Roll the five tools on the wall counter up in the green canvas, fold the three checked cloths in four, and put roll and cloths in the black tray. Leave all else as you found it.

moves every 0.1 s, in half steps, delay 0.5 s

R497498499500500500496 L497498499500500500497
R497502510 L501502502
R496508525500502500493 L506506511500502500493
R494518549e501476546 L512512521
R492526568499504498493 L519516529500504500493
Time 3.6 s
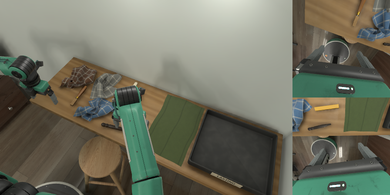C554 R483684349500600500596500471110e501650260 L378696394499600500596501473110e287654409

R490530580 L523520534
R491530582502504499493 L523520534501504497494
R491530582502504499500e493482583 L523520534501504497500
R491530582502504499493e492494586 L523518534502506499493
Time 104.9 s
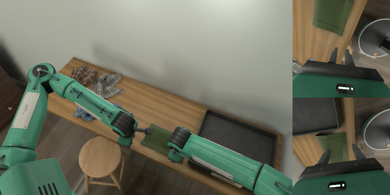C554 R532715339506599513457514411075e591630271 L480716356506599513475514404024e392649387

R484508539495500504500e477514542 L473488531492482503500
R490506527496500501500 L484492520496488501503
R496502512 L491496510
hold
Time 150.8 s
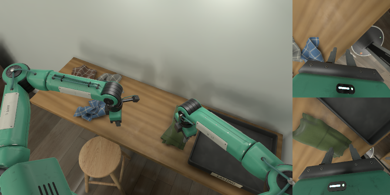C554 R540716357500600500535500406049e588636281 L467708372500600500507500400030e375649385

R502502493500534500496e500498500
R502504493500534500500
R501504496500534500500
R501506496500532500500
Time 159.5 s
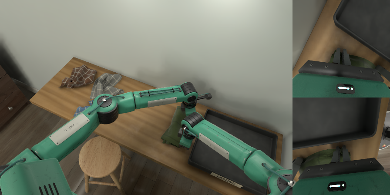C554 R545731352500600500456500410010e591640279 L560732391525597498494499400006e457671365

hold
hold
L497498499502500499497
hold
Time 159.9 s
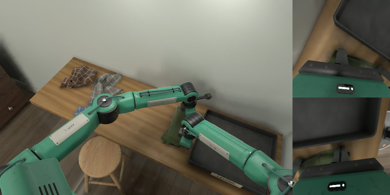C554 R545731352500600500457500410004e591640279 L560732391524597498494499400000e457671365

L496498499500500500507
hold
hold
R499502496499500498497 L497500499500500500497
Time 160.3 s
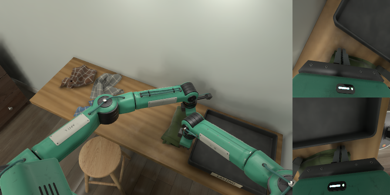C554 R545731352499600500457500410004e591640279 L560732391524597498494499400004e458671364

hold
L497498499
hold
hold
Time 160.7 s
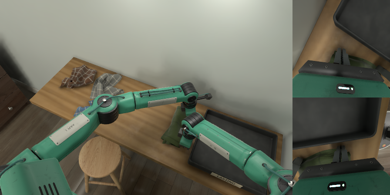C554 R545731352499600500457500410004e591640279 L560732391524597498494499400004e458671365

hold
hold
hold
L494498500
Le499496498
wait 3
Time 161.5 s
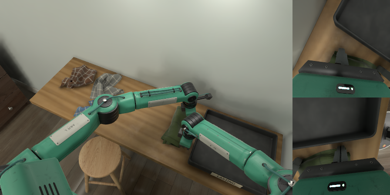C554 R545731352500600500457500410002e591640279 L560732391524597498494499400000e458671364

hold
hold
hold
hold
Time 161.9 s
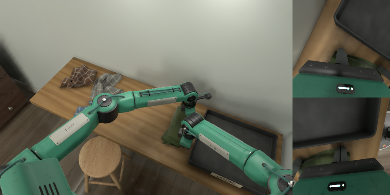C554 R545731352500600500457500410002e591640279 L560732391524597498494499400000e457670365

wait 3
R499500498 L499496496
R499494496 L501494496500500500510
R501488496e499492498 L501488497500500500507
R502482495e501492496 L501484497500500500509
R505478496e502492493 L501480496
R505480496e502494493 L501480496500500500503
R505480496 L499478496
R504482494 L497478497502500499504
R506482494 L495474498
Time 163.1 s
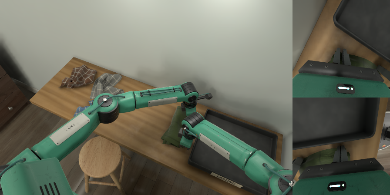C554 R546731352500600500457500410002e591639278 L561731391524597498494499400004e458670364

R510482492 L493470498500500500504
R512482492 L490466497
R512482492 L489466493499500498504
R512484492 L487466492
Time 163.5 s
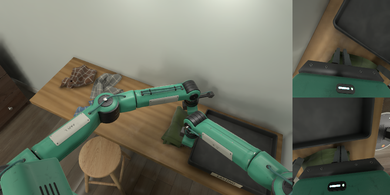C554 R547727351500600500457500410002e591637276 L561727391524597498494499400010e459668364

R510486492 L485468493500500500503
R508490493 L482472491499500503500
R506492494 L480478492499498504500
R505496496 L471482495500496506500e488484508
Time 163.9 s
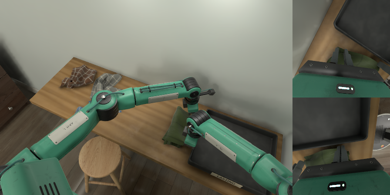C554 R550723350500600500457500410002e593636273 L561722390524597498495500400018e457665365

R503498497 L461484497501496508503e481480513
R501498496 L448484497500496511500
R502496495 L436486499500494511500
L426484501500494511500
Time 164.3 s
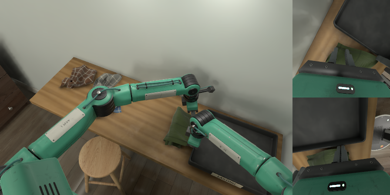C554 R552721348500600500457500410002e594635270 L558715389524597498495499400025e454661368

R501498497 L418488501500494511503
R501498497 L410488504500496511500
R501498496 L400490505500496511500e425486533
L392490506500494511500e418480531
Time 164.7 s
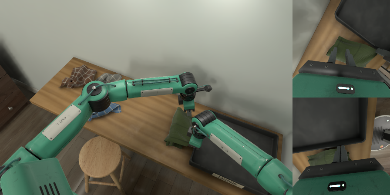C554 R553721348500600500457500410002e594635269 L551712388518598499497499400028e449657371

R499496496 L387492506500494511500
L392494506499496509500
L403496507499496509503
L423498504500496506500
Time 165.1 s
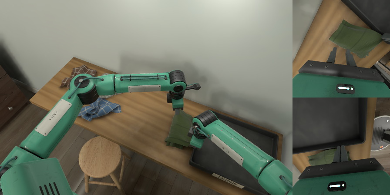C554 R554720347500600500457500410002e595635268 L535710389511599500502500400031e436655378

L446500502499498504500e464494506
L470498500e480496503
hold
L497498499
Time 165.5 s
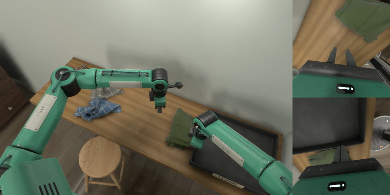C554 R555720347500600500457500410002e595635268 L513708390504600500505500400031e417651385

hold
hold
R499498498
hold
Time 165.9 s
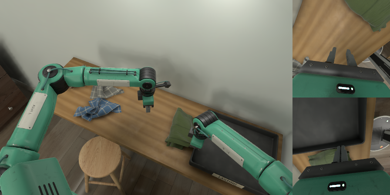C554 R554720347500600500457500410002e595635268 L501708391501600500507500400034e407650387

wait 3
L518498498499504498500
L541500496501508496500
L566502496500512494500
L583502494499516492497
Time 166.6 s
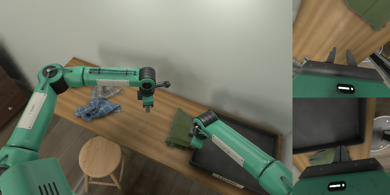C554 R555720347500600500457500410002e595635268 L501708391501600500507500400034e407650387

L591504494500518489500e578514481
L588506492500518487500e573510479
R497498499 L587508493500518487500
L587510493500518489500
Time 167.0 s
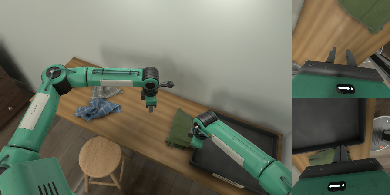C554 R555720347500600500457500410002e595635268 L507708391503600500503500400034e410651386

L584512492500518489500
L585512489500518487500
L581518489500516489500
L577524490500516489500
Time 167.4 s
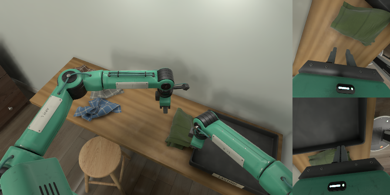C554 R555720347500600500457500410002e595635268 L528710390510599497489499401031e429654381

L569530491501514491500
L559534492502510493500
L544528491501508496500
L528518495501506496500
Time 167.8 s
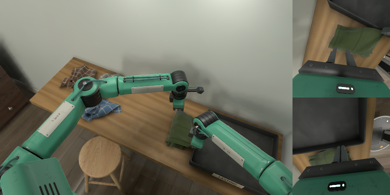C554 R555720347500600500457500410002e595635268 L546714388517598495476499403031e445659374

L512508498
hold
hold
hold
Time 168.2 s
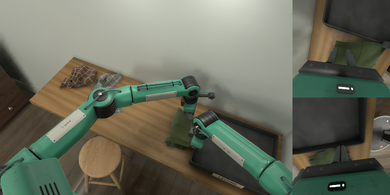C554 R555720347500600500457500410002e595635268 L559720386521598493468500405031e457665365

L497504499500500500497e506500492
L497512499500500500496e506502492
L497520499
L497524499
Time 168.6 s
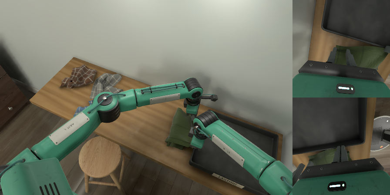C554 R555720347500600500457500410002e595635268 L561722386522597493467501406031e459666363

L497524499
L497520499
L496516499
L494514500
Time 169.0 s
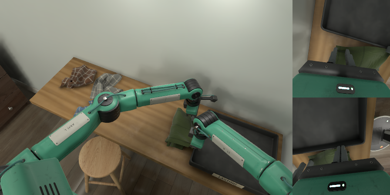C554 R555720347500600500457500410002e595635268 L561724386522597493467501406027e459666363

L494512500
L494508500500500500497
L495504498500500500509
L495500498
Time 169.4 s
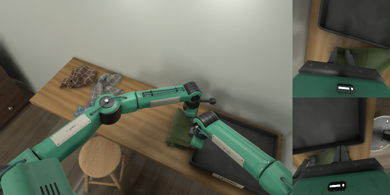C554 R555720347500600500457500410002e595636268 L562729386522597493466501406027e460669363

hold
L496498499
hold
hold
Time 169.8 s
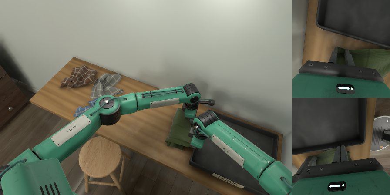C554 R555720347500600500457500410002e595636268 L561732387522597493467501406026e460671363

hold
hold
hold
L497498499501500497496
L497498497
L495498498500500500500
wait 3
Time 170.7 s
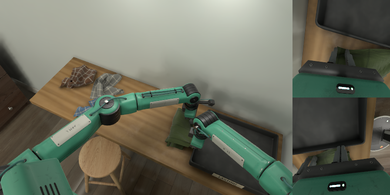C554 R555720347500600500457500410002e595636268 L561732387522597493467501406026e459671363

L497498497500500500496
hold
hold
hold
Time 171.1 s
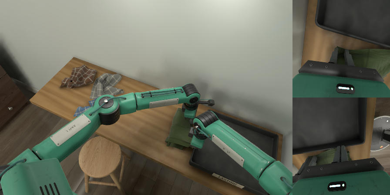C554 R555720347500600500457500410002e595636268 L561732387522597493467501406022e459671363

L495498498500500500496
hold
hold
hold
L497498497502500499497
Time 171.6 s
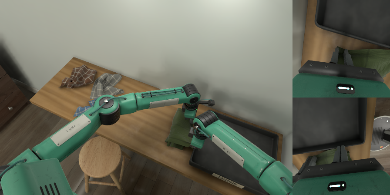C554 R555720347500600500457500410002e595636268 L561732386522597493467501406018e459671363

hold
hold
hold
L495498498499500498497
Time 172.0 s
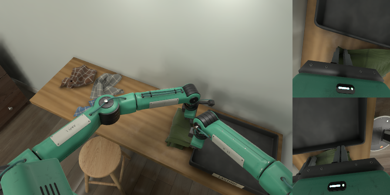C554 R555720347500600500457500410002e595636268 L561732386522597493467501406014e459671363

hold
L497498497500500500500
hold
L497498497500500500497
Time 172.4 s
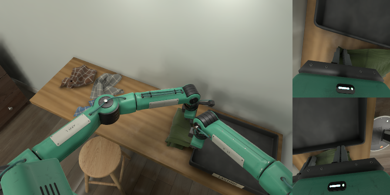C554 R555720347500600500457500410002e595636268 L561732386522597494467501406011e459671364

hold
L495500498
hold
L497498497500500500497
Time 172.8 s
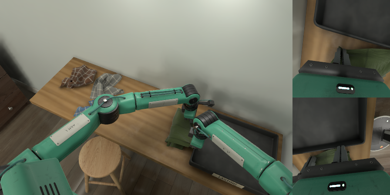C554 R555720347500600500457500410002e595636268 L561732386522597493467501406007e458671364

hold
hold
hold
R497498499502500499500 L502494495500502500500
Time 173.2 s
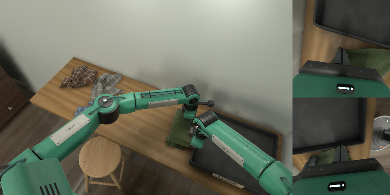C554 R555720347500600500457500410002e595636268 L560732385522597493467501406003e458671364

R497498497504500499500 L508490493500504500500
R495496498506500498500 L513482493500506500500
R495492498505500496500 L513474495500506500500
R493490498505500496500e498490501 L511468494500508500500
R491488499508500497500 L507468495500508500500
R490486501508500497500 L501466497500508500500
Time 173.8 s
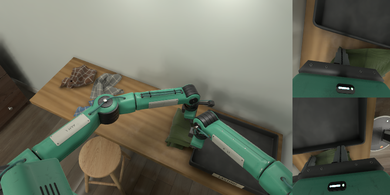C554 R555720347500600500457500410002e595636267 L561731385522597493466501406002e459671364

R490486501507500495500 L499464498500508500500
R489482504 L496460499
R483478506504500499500 L490456501500504500500
R474468511 L480452505
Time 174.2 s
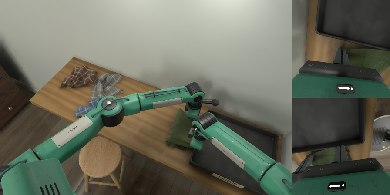C554 R554719346502600505457505410002e595634266 L564726384521597492461501408002e464667359

R464458517 L471446508
R454452520 L464446513501500502500e478470521
R448452522 L459448516e476466521
R448454522499500498500 L459452516e472474523
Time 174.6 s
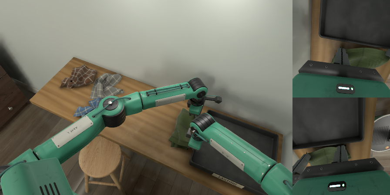C554 R552716347504600509457510410002e594632266 L565719384520597491457500410002e465664358

R450460522 L457458517
R450464522499500498500e466474542 L453462518
R449464524499500496500 L448462520
R445468524498500494500 L442466522
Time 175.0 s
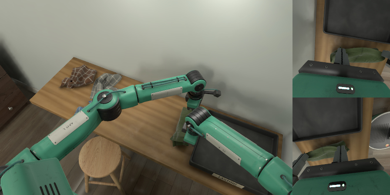C554 R546709350504599509457510410002e592629269 L560710386520598491456501410002e460659363

R445474524 L441474525
R443484524499500496500 L442484527
R445494526499500496500 L443494524
R442504527499500496500 L441504525e452504525
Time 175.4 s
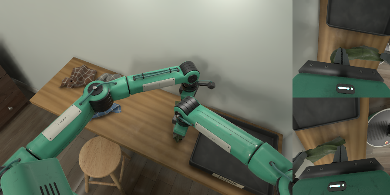C554 R536701355505599509457510410002e586623277 L552701390519598491456500410002e451654369

R440510528499500496500 L441510525e448502522
R439516526498500494500e447500555 L441516525
R445520524e448504552 L443520524
R450522522501500496500 L448522522
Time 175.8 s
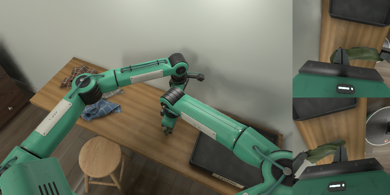C554 R525696360509599507457510410002e577619286 L541696396520598491456500410002e440652376

R456524520 L456522520
R460526518499500498500 L459524516
R463530515499500498500 L463528515
R465534514499498498500 L465536514
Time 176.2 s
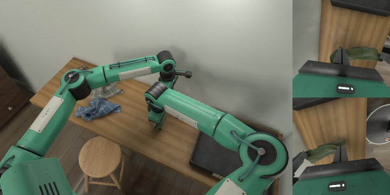C554 R513698366512599505457510410002e567618297 L529699402520598491456500410002e428653381

R469538513499498498500 L469538513
R472538512499500498500 L472536510
R475538509 L474536509
R479536507501500497500 L477536508
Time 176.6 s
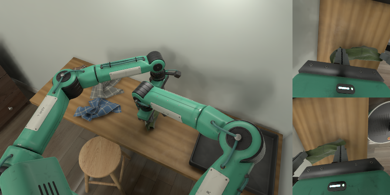C554 R502704371514599504457510410002e557621307 L518705407520598491456500410002e417657385

R481534507 L481536507
R483534506 L485534505
R485532505500500500500 L485532505
R487532505 L487532505e494510500
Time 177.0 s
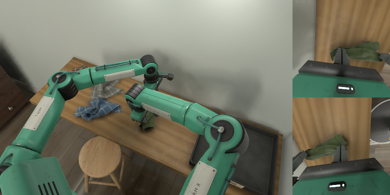C554 R496712374516599504458510410002e552625312 L512712409520598491456500410002e412661386

R489530504e482520515 L487534505e499512498
R492530503 L489532504
R494524502 L490532501
R496518501 L494528500
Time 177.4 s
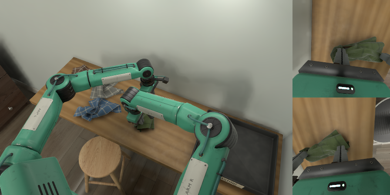C554 R492719376517598504458511410002e548629317 L508720411520598491456500410002e409665387

R498514501 L496526499
R502514499
L498520501
R504514499
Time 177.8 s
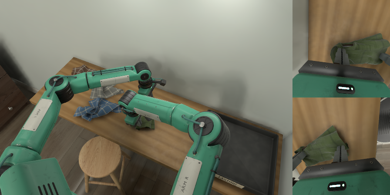C554 R490726377517598503458510410002e544633319 L506725413520597491456501410002e406668387

hold
hold
R504508499 L497514499
R504504499 L497508499
